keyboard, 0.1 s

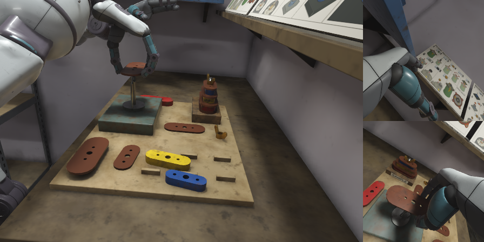R -120 170 665, 3 100 2, 99 -3 -10, 53, tips 21 20 153, 30 92 155, 6 93 155. L -74 29 921, 70 -8 -71, -65 34 -68, 119, tips 21 13 152, 30 -130 154, 6 -130 154. Camera 350, 3 43 90, 100 -7 0

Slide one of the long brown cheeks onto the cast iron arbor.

R> w1 x15 thumb 0 2 0
